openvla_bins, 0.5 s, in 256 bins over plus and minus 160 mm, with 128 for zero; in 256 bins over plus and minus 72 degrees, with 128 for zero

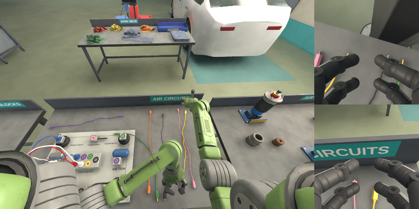R 222 -29 849, -1 -18 98, 100 -1 1, 19, tips 19 -17 147, 18 18 147, -18 18 147, -18 -18 147. L 86 405 557, 13 88 46, -95 24 -19, 19, tips 18 18 147, 18 -18 147, -18 -18 146, -18 18 146. Base. Camera 814, 0 -63 -78

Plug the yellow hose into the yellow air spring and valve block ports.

141 181 185 144 145 145 38 128 128 128 128 128 128 128 128 128 128 128 128 128 128 128 128 128 128 38 128 128 128 128 128 128 128 128 128 128 128 128 128 128 128
